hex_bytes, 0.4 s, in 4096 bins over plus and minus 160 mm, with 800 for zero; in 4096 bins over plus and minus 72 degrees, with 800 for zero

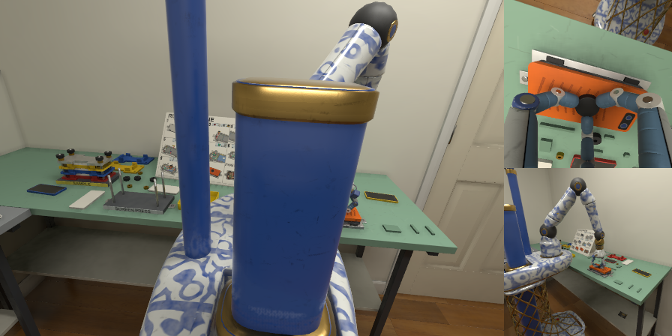R 312 469 742, 0 100 0, -94 0 33, 28, tips 0 -23 132, 19 10 131, -19 10 132. Base. Camera 504, 2 40 92, 100 -5 0

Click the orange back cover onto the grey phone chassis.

7FF7FD836800800800E8A800800800800800800800800800800800800
